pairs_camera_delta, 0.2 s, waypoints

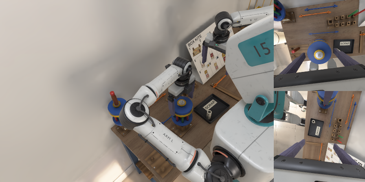R 405 -128 1044, 17 64 75, -65 -50 57, 128. L 222 65 1005, 17 64 75, 72 -60 35, 128. Base. Camera 1806, -17 -64 -75

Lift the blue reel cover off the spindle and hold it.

R: position x=+0 y=+0 z=+0 rotation rx=+0.0 ry=+0.0 rz=-0.1 | L: position x=+1 y=+2 z=+3 rotation rx=+0.1 ry=+0.0 rz=-0.1 | base forward=+0 left=+0 turn_left=+0.0
